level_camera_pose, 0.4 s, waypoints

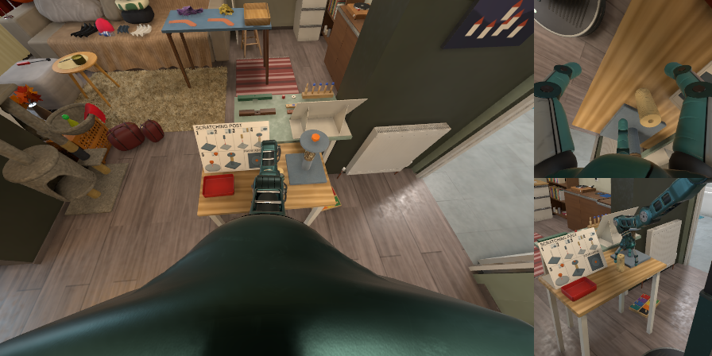R 18 812 406, 0 100 0, -11 0 99, 131, tips 0 -74 153, 64 37 153, -64 37 153. Base. Camera 971, 0 87 50, 100 0 0
R504703351500600500489500599131t500500500i500500500m500500500 B500500500

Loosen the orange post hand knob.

R523697356500600500450500587107t500509500i487492500m513492500
